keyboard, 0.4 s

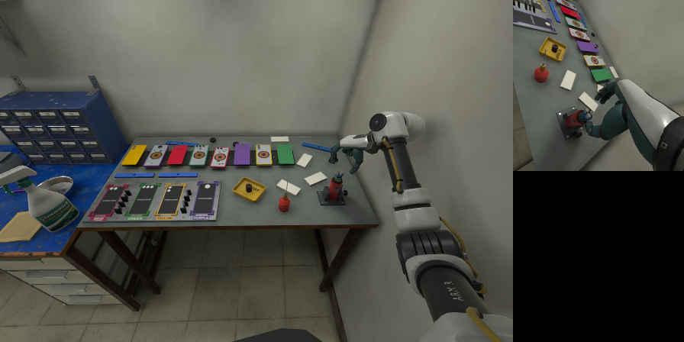R 298 501 562, -1 100 1, -64 -2 77, 53, tips 15 13 124, 23 81 125, 7 81 125, -10 40 66, -21 39 60. Base. Head -13 42. Camera 682, 0 69 73, 100 0 0

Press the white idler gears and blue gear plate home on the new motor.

> f4 j1 x10 thumb 0 5 0 index 0 -5 0 middle 0 -5 0
